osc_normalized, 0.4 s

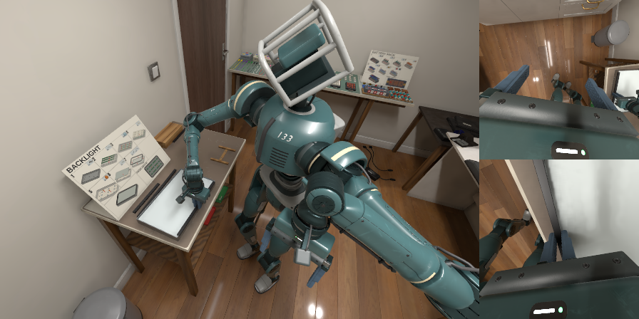R 355 -136 41, 0 0 -100, 61 -79 0, 11. L 301 331 386, 22 10 -97, 38 -92 0, 110. Base. Camera 512 431 884, -39 -61 -69, -87 49 5

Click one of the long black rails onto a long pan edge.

[-0.009, -0.011, -0.044, 0.000, 0.000, 0.000, 0.99, 0.000, 0.000, 0.000, 0.000, 0.000, 0.000, -1.00, 0.000, 0.000, 0.000]
